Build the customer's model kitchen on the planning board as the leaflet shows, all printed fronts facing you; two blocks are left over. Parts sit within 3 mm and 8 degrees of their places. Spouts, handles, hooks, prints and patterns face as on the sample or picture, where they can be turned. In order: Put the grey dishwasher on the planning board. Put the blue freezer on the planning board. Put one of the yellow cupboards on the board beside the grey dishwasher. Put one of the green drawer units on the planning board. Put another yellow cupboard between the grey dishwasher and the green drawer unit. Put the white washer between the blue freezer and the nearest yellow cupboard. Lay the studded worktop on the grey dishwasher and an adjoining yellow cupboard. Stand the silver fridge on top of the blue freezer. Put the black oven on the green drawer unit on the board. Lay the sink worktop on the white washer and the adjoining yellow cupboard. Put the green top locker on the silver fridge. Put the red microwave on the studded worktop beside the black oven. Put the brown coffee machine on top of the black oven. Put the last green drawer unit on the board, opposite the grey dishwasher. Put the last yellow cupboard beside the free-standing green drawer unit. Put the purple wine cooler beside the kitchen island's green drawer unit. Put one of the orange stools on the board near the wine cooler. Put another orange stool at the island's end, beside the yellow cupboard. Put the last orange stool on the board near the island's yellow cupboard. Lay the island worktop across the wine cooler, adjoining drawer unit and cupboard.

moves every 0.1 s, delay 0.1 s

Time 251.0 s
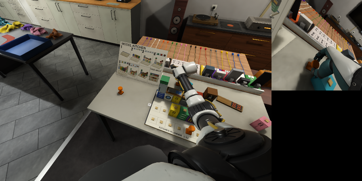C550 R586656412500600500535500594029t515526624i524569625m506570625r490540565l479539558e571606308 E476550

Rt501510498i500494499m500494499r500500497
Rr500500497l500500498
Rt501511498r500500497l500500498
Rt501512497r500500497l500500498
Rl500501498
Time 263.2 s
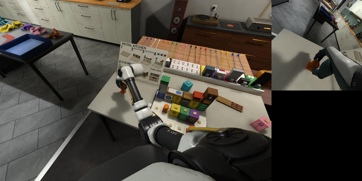C550 R478647381500600501418499557028t515526624i524568625m506569625r490542557l478542551e520620295 E476550

R541500455499489500500
R541501455499488500500r500501499
R540501455499489500500
R536501459499490500500
R531501465499491500500
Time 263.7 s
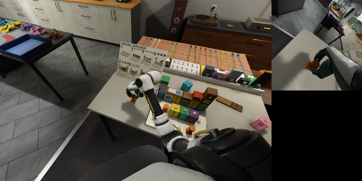C550 R500646358500600501408500540028t515526624i523568625m506569625r490543556l478542551e550629280 E476550

R522502475499493500500
R513501484
R505501492500498500500
R501501497
hold
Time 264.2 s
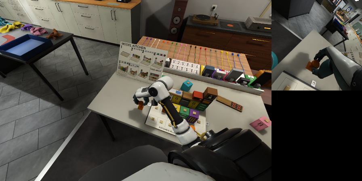C550 R508646348500600500405500532028t515526624i523568625m506569625r490543556l478542551e564627276 E476550

R499501501499500500500
Rt500513496
hold
B498499500
B493496499
